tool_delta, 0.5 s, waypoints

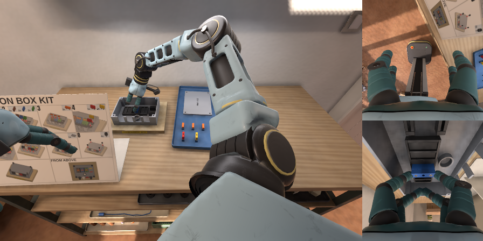R -223 468 572, -43 90 -2, 0 -2 -100, 38, tips 18 -26 130, 19 29 131, -19 5 125, -19 -6 125. L -279 277 146, 0 100 0, 51 0 86, 112, tips 19 66 131, 19 -66 131, -19 -66 131, -19 66 131. Base. Head -59 45. Camera 543, 0 71 70, 100 0 0

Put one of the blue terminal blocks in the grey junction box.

R500500501500499500519t500491501i500507500m500524505r500476505 L500500500 B500500500
